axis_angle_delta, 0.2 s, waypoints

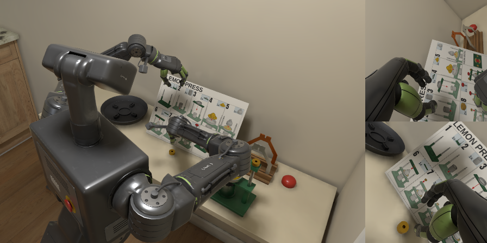R 480 192 107, 15 14 -98, 67 71 21, 43, tips 15 18 124, 23 75 126, 6 76 125, -10 40 66, -21 39 60. L 522 239 334, 31 2 -95, -73 64 -23, 34, tips 14 -22 124, 24 -71 125, 6 -71 125, -10 -40 66, -21 -39 60. Base. Camera -208 -533 977, 56 55 -62, 73 -68 7

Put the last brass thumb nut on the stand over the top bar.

right position: 0.1 0.1 -6.1; rotation: -0.69 0.66 0.29 11.8; gripper: 4.3; thumb: 0.0 0.0 0.0; index: 0.0 0.1 0.0; ring: 0.0 0.0 0.0; little: 0.1 0.0 0.0
left position: 0.0 0.0 0.0; gripper: 3.5; thumb: 0.0 0.1 0.0; index: 0.0 -0.1 0.0; middle: 0.0 0.1 0.0; ring: 0.0 0.0 0.0; little: 0.0 -0.1 -0.1
base: 0.0 0.0 -0.1
